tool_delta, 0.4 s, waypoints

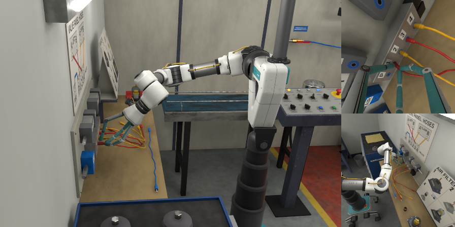R -239 656 1153, -70 72 -4, 71 70 5, 13, tips 0 -18 200, 7 9 198, -4 8 198. Base. Camera 1656, 2 41 91, 100 -4 0

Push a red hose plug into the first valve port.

R499499504500500500503t500500500i481486492m515486493 B500500500
